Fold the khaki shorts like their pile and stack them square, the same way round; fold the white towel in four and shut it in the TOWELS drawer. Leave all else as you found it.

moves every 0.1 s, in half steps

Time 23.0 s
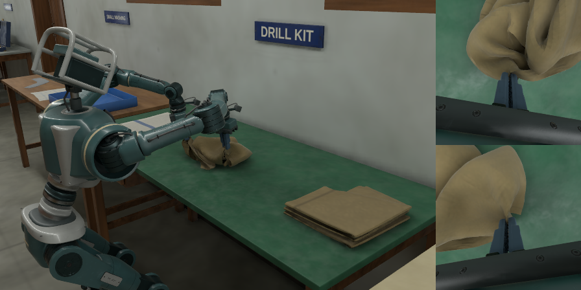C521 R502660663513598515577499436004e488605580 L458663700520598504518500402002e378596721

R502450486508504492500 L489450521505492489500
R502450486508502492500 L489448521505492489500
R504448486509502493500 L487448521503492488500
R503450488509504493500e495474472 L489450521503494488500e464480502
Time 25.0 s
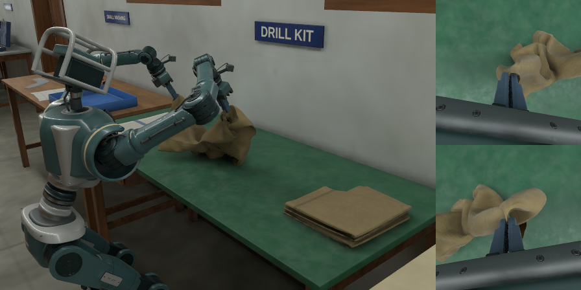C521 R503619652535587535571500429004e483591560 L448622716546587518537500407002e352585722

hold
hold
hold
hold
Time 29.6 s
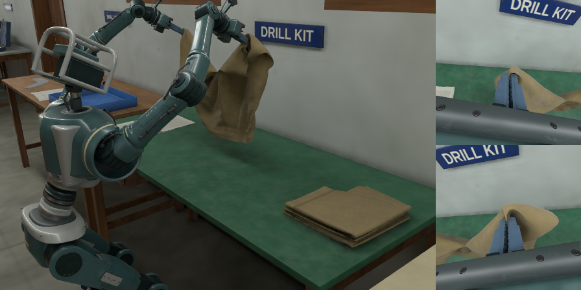C521 R520556654559550563573500432004e475577563 L459556736577550539545500411002e357572711

hold
hold
hold
hold
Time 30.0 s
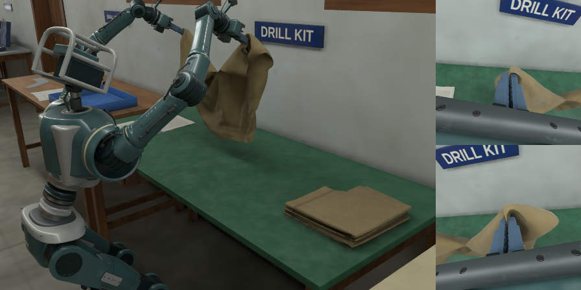C521 R520556654559550563573500432004e475577563 L459556736577550539545500411002e357572711

hold
hold
hold
hold
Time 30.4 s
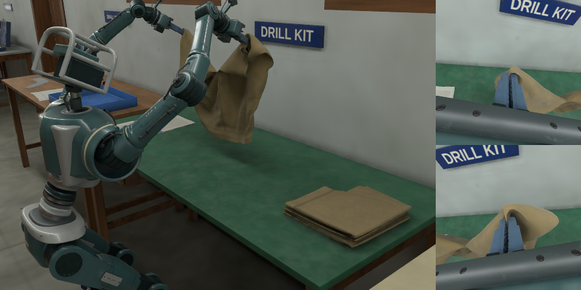C521 R520556654559550563573500432004e475577563 L459556736577550539545500411002e357572711

hold
hold
hold
hold
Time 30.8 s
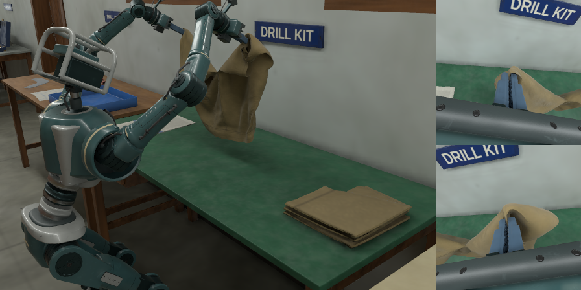C521 R520556654559550563573500432004e475577563 L459556736577550539545500411002e357572711

hold
hold
hold
hold
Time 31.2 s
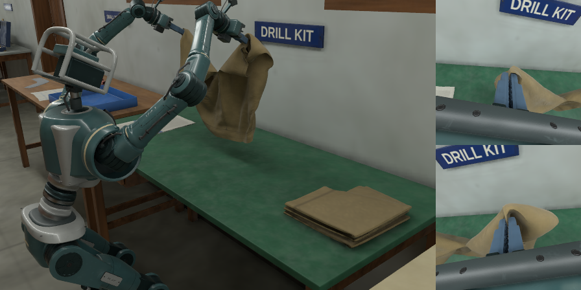C521 R520556654559550563573500432004e475577563 L459556736577550539545500411002e357572711

hold
hold
hold
hold
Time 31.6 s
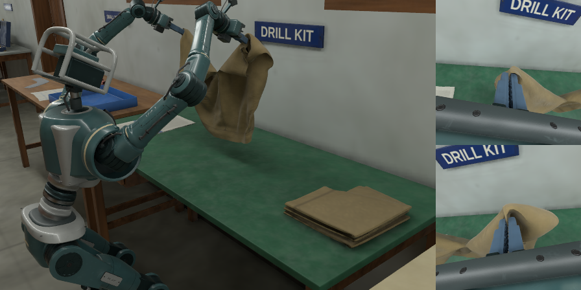C521 R520556654559550563573500432004e475577563 L459556736577550539545500411002e357572711

hold
hold
hold
hold
